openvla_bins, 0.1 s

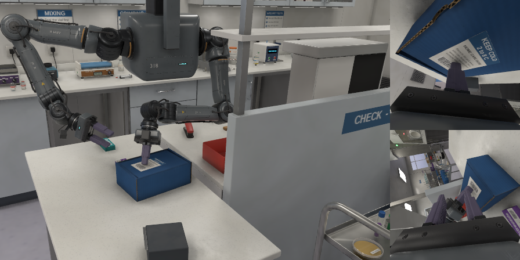R -325 32 1330, 88 45 -13, -36 83 43, 40. L -194 122 1377, -9 97 -23, 99 7 -11, 0. Base. Camera 725, 3 -93 -36

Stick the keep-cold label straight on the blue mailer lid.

128 128 128 128 128 128 109 124 127 124 125 127 129 0 128 128 128
